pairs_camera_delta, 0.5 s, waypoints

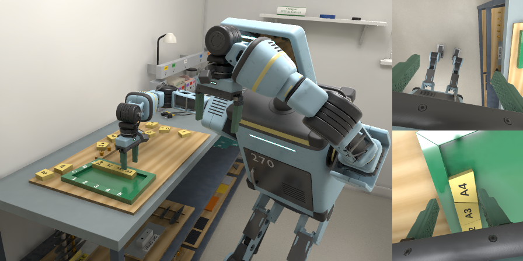R -261 127 1264, -6 93 37, -42 32 -85, 61. L 53 -24 848, -6 93 37, -74 -29 61, 110. Base. Camera 1513, 6 -93 -37

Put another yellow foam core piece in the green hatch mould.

R: position x=+6 y=-82 z=+186 rotation rx=-0.2 ry=-4.1 rz=-2.1 grip=+7 | L: position x=+0 y=+0 z=+0 | base forward=+0 left=+0 turn_left=+0.0
